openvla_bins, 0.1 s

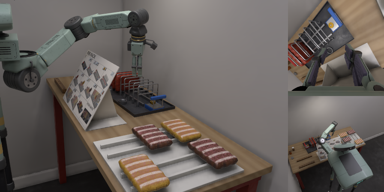R -28 -123 1227, -2 84 54, -14 53 -83, 50. Base. Camera 505, 5 -94 -34

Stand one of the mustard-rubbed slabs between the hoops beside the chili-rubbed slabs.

129 138 112 131 135 130 113 128 128 128
